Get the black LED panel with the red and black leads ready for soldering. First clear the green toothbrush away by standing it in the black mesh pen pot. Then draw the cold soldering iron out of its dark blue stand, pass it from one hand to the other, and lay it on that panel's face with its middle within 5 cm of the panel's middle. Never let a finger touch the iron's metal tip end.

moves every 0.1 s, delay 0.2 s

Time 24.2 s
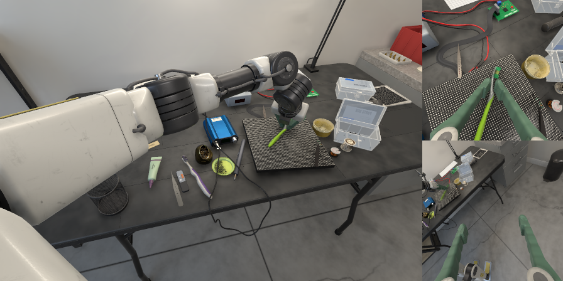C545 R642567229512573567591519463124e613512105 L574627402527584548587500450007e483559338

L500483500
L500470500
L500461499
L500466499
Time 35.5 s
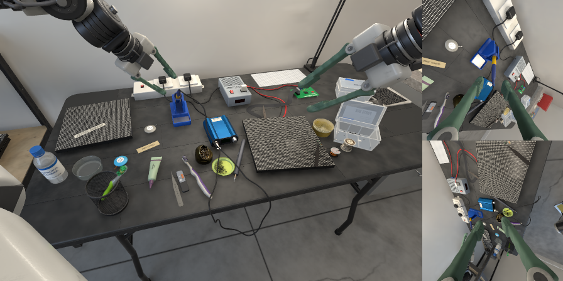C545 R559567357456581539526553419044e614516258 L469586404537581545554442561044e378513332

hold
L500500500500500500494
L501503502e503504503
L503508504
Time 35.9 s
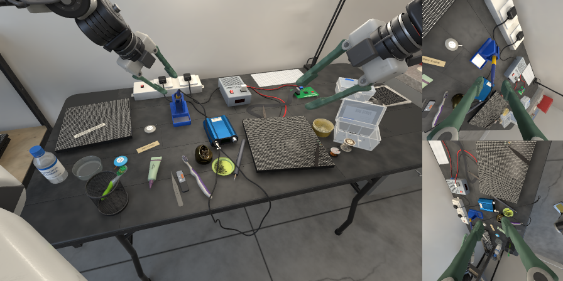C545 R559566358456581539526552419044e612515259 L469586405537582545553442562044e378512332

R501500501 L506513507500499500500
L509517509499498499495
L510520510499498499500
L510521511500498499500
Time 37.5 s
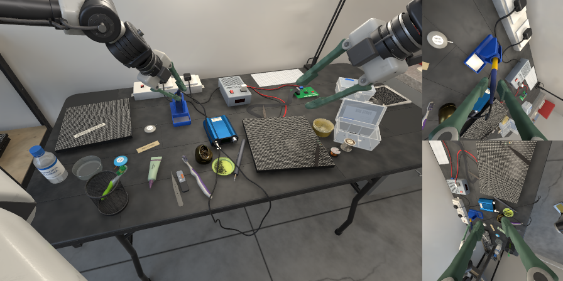C545 R559566358457581539526552419044e612515259 L477601413536582544550443565016e389515339

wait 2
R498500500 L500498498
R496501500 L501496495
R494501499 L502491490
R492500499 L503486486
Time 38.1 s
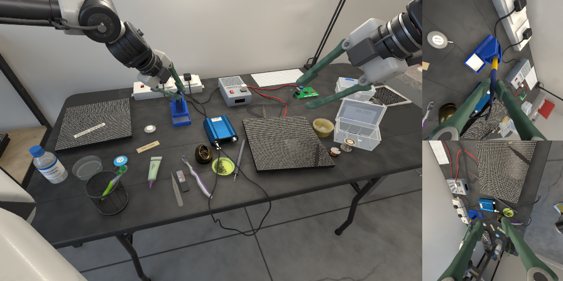C545 R558566358457581539526552419044e612515259 L477600412536582544550443565012e388514339

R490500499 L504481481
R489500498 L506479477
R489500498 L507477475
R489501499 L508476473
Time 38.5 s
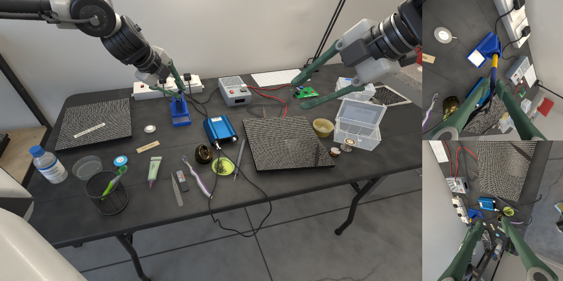C545 R555567357457581539526552419044e611516260 L478595406537582545550442565014e386512337

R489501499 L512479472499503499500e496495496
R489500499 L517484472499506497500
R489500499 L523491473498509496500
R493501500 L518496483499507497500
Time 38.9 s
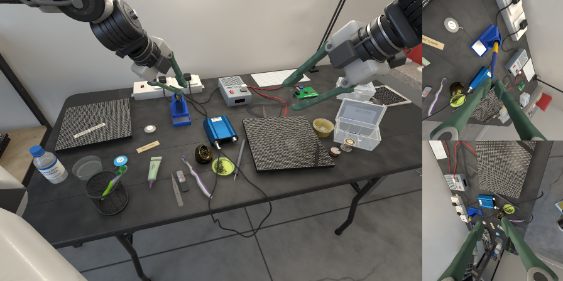C545 R550567357457581539526552419044e610516261 L482585395538581544551442564002e384509335

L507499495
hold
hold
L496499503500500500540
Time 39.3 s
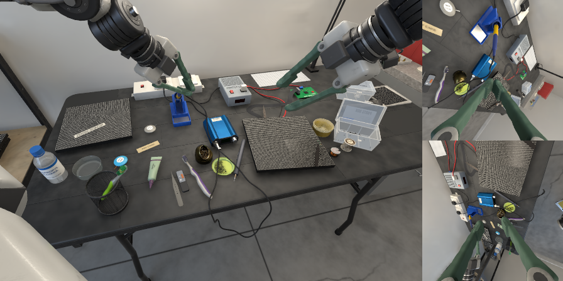C545 R547567357457581539526552419044e609516261 L488582387544580540554441560000e384508335

R500500500 L491499506500499501540
L485499511501498502540
L480499516501497502540
L477502519500497502532
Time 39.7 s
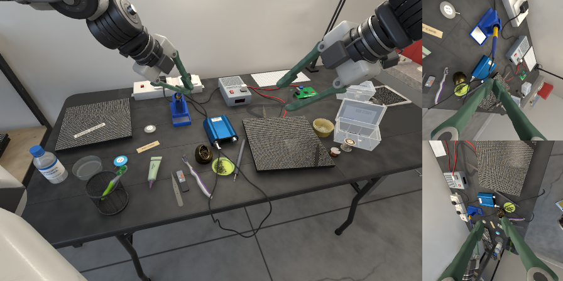C545 R547567357457581539526552419044e609517261 L487582388544580540554441560001e383508334

L478506521500497502500
L482510521501497502500
L486512518501498502500
L490510512501498502500
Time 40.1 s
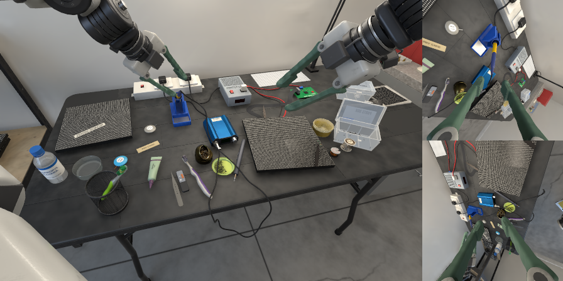C545 R547567357457581539526553419044e609517261 L477583396540581542553442562044e380510333

L494506508
hold
L499501501
L500500500
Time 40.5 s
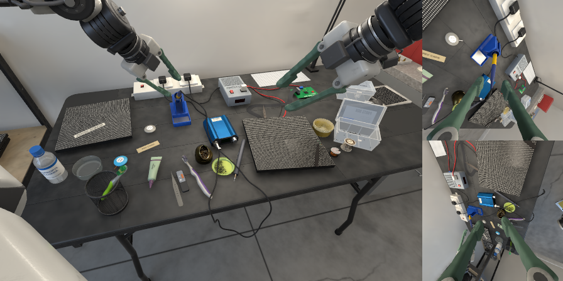C545 R547567357457581539526552419044e609517261 L473587402537582544553443563044e380511333

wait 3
L501503502500500500494
L503506503500499500500
L505511506
L507516508499499500496
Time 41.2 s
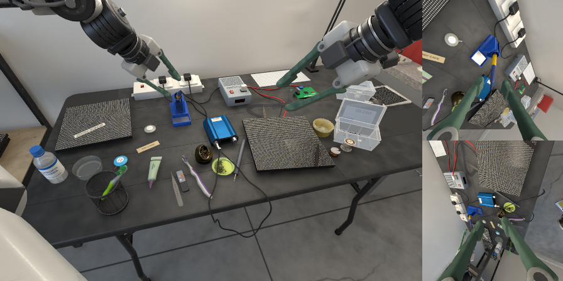C545 R547567357457581539526552419044e609517261 L473588403537582544552442563043e380512333

L508518509499499499500
L508517509500499499500e509508508
L506515508
L505512507
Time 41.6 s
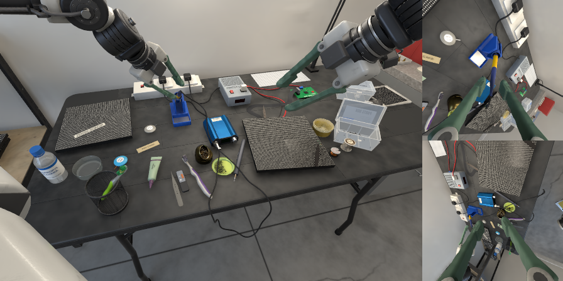C545 R547567357457581539526552419044e609517261 L476594406536582544551443564034e385512336

L504508504
L502504502
L501502501
hold
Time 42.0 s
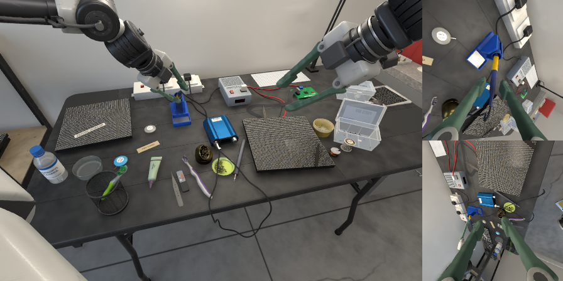C545 R547567357457581539526552419044e609517261 L478599409536582544551443564034e388514339

L500500500
L500500500500500500466
hold
hold
hold
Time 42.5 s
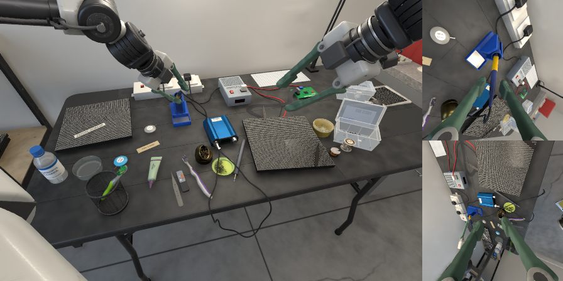C545 R547567357457581539526552419044e609517261 L478600409536582544551443564034e388514339

hold
hold
hold
hold
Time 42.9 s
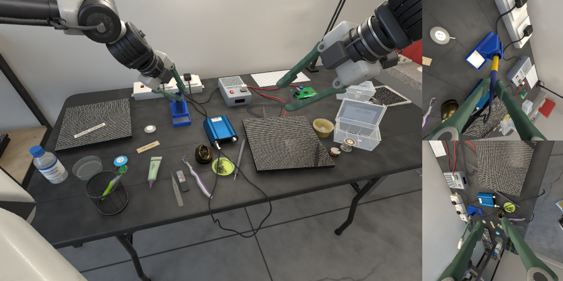C545 R547567357457581539526552419044e609517261 L478600409536582544551443564012e388514339

L500497497
R501500501 L501494494
R502500503 L503490489
R502500504 L505485484
R502500504 L507481478
R502500504 L508477474
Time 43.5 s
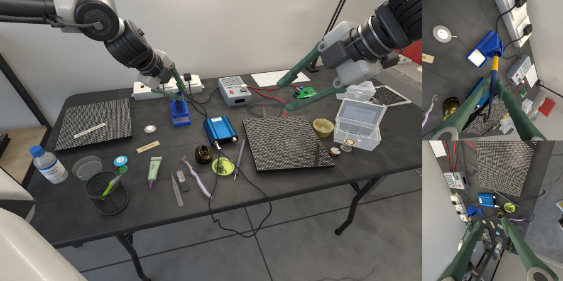C545 R547567357457581539526552419044e609516261 L479598407536582544551442564012e387513338

R503500505 L512477472499502500500
R503500505 L518480472499504498500
R503500505 L527485473498508496500
R502500505 L535490475498512495500
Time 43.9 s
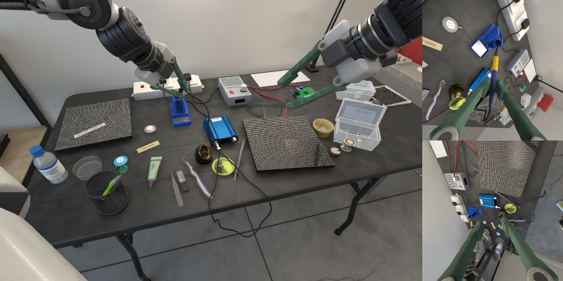C545 R548567359456581539526552419044e607516262 L483588396537582544551442564012e386509337

R502500506 L541494477497514493500e509504506
R502500505 L545496477497516492500
R502501505 L546497478497517491500
R501503506 L546496478498517491500
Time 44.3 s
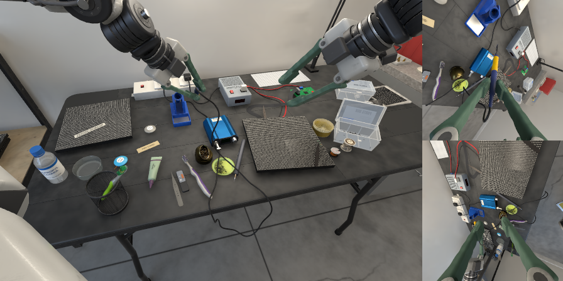C545 R549567361456581539526552419044e605515263 L495583386547580537556441558012e389507338

R498508508 L545496477498517491500
R495513509 L544496477497516492500
R492517509 L541497479497515492500e520509511
R490519509 L537498482498514493500
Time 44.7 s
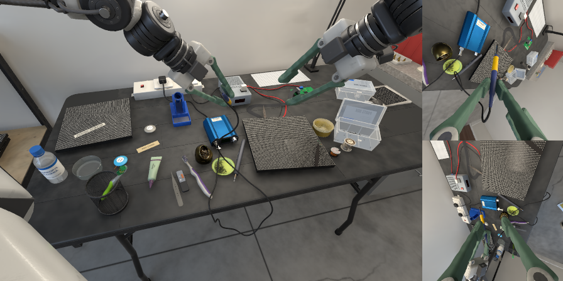C545 R550569364456581539526552419044e603516265 L518581374565574517562435544012e396508342

R492516508 L527498487499510494500
R495510505 L517498492499506496500
R497504502 L507499495499503498500
hold
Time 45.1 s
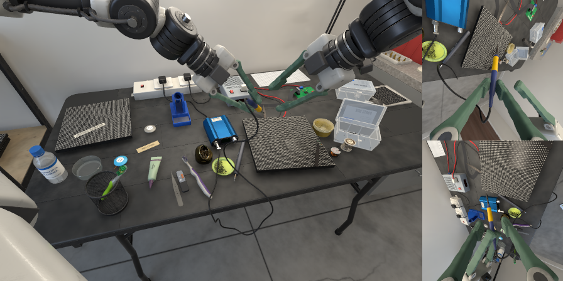C545 R546576368456581538526552419044e598519268 L532581367573568502564431534012e404510345

R500500500 L500500500
hold
R500501500500500500490
R499503501
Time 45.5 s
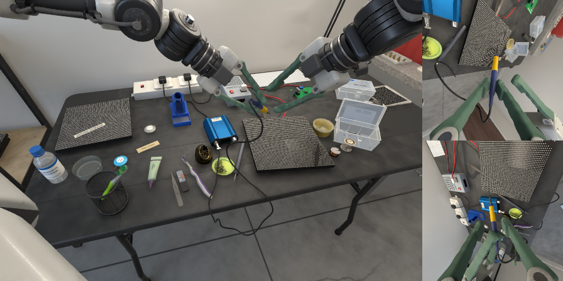C545 R545577369457581539526552419044e598520268 L536580365575566498563429533012e406511346

R497505503
R495510506
R493514508
R492516509501500500500
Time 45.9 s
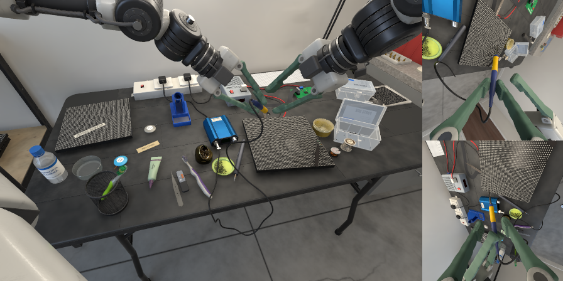C545 R545579369457581539526552419044e597521269 L536580365575566498563429533012e406511346

R492516509
R493514507
R494511505
R496507504
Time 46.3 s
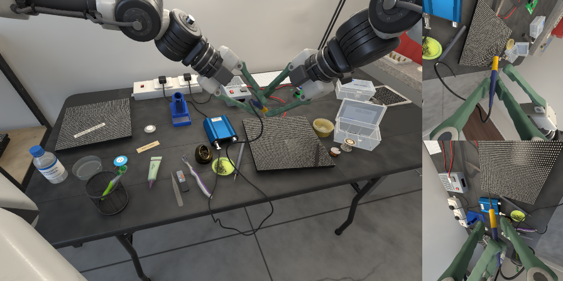C545 R541585373456581539526553419035e592524271 L536580365575566499563429533012e406511346

R497504503
hold
hold
R500500500500500500466
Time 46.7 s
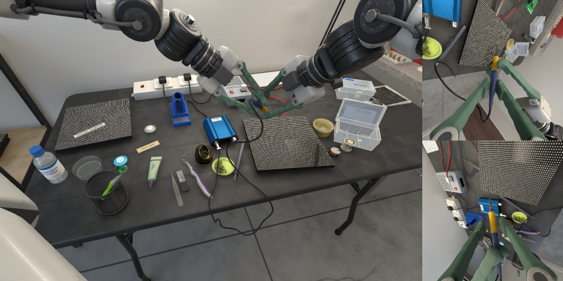C545 R539589375456581539526553419034e589526272 L536580365575566498563429533012e406511346

hold
hold
hold
hold
hold
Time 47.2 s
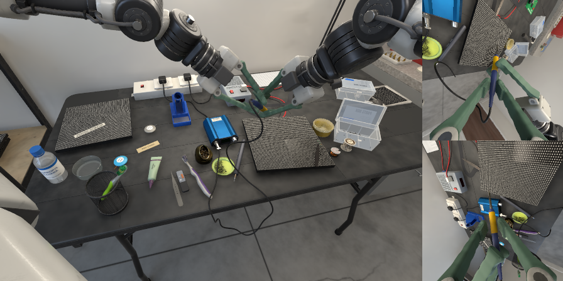C545 R539589375456581539526553419019e589526272 L536580365575566499563429533012e406511346

hold
hold
L500500500500500500531
hold
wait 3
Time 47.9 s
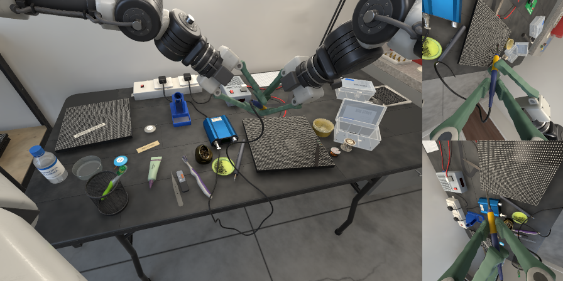C545 R539589375457581539526553419015e589526272 L536580365575566499563429532013e406511346

hold
hold
hold
L497498500
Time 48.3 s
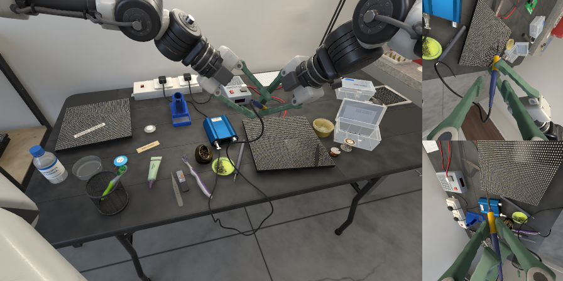C545 R539589375456581539526553419015e589526272 L536580365575566499563429532043e406511346

L493494500
L492493500
hold
Re497507501
L500500500
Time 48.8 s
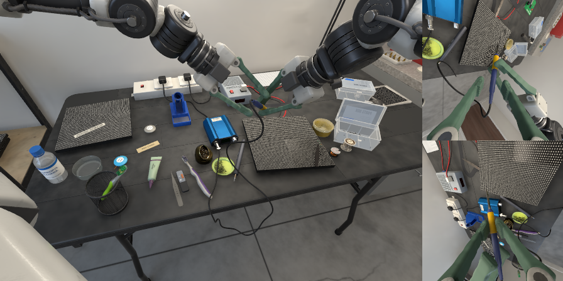C545 R539589375456581539526553419015e589526272 L533578365575566499563429532043e403510345

R501502500500499500500 L491492501
R502500500501498498500 L478481501
R502501500502496496500 L470476502
R504504501504493494500 L467477504
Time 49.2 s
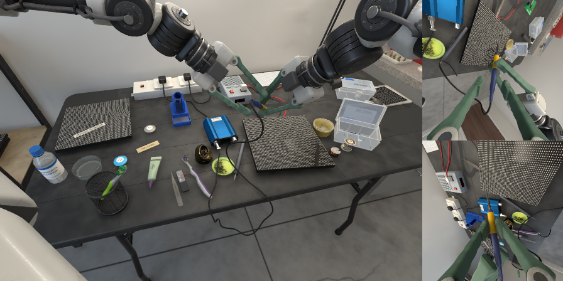C545 R539589375456581539526553419015e588528273 L532578365575566498563429532043e401510344

R507507503505491492500 L467481508
R510508504505489490500 L467485510
R510509503506488488500 L467487512
R509508503506488488500e495503500 L467487512
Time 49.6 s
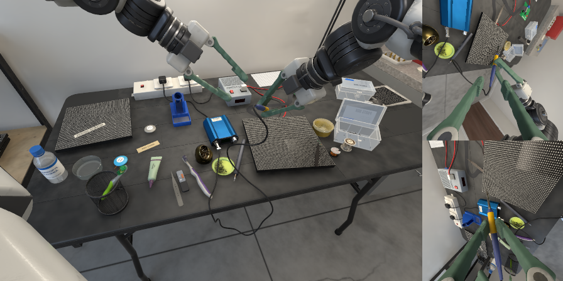C545 R542591376459583539539555426015e587527273 L518567367575566499563429532043e389509338

R509508503506488489500e494505502 L469488511
R510509503506487489500e497506501 L472490510e484505492
R511508504507487489500e501506500 L480492508
R510510503506488489500 L487496505
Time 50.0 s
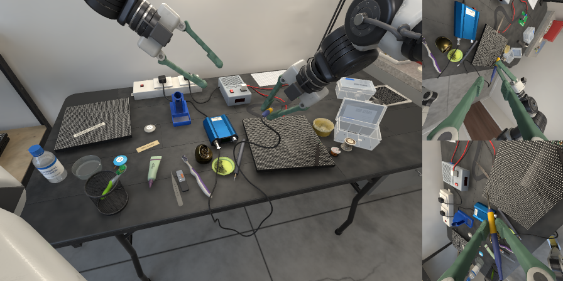C545 R546595377467585540561552440015e584527274 L503561372575566499563429532043e379510332

R510508504506488488500 L493497503
R510508504506488488500
R510508503507488489500
R510508503507488489500
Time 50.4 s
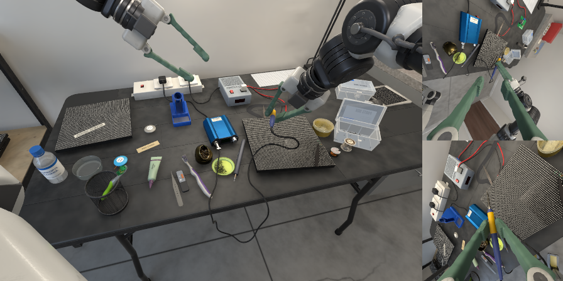C545 R550599379474587542579544459015e584529274 L496559375575566499563429532043e376512330

R510509503506488489500
R510508504506488489500
R510509504506488489500
R511512504506488489500
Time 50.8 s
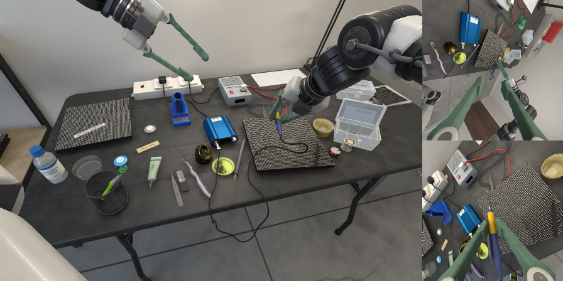C545 R555603380480586547592532479015e588529273 L496559375575566499563429532043e376512330

R514515505506488489500
R515518505506487489500
R515519505506488490500
R514519505506490491500e508506498
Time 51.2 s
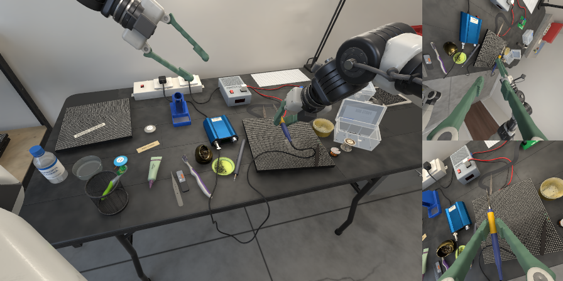C545 R560608382486585551599517499015e591531272 L496559375575566499563429532043e376512330

R511515504505492493500
R507510503503495495500
R503505501501498497500
R501501501
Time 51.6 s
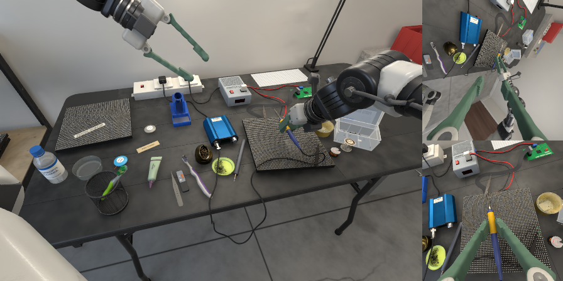C545 R566616384489582556599503516015e594534271 L496559375575566499563429532043e376512330

hold
hold
hold
hold
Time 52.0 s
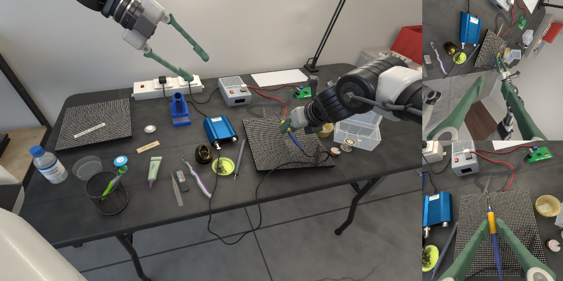C545 R567617385490582557598500518015e594534271 L496559375575566499563429532043e376512330

hold
hold
hold
hold
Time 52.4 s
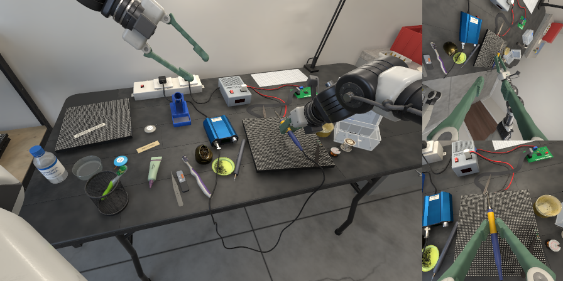C545 R567617385490582557598500518015e594534271 L496559375575566499563429532043e376512330

hold
hold
hold
hold
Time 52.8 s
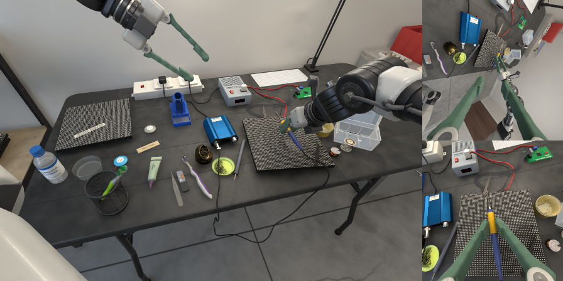C545 R567617385490582557598500518015e594534271 L496559375575566499563429532043e376512330

hold
hold
hold
hold
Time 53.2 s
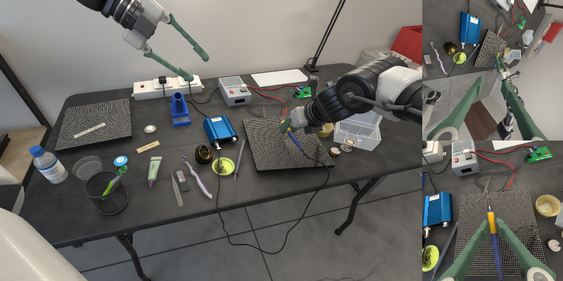C545 R567617385490582557598500518015e594534271 L496559375575566499563429532043e376512330

hold
hold
hold
hold
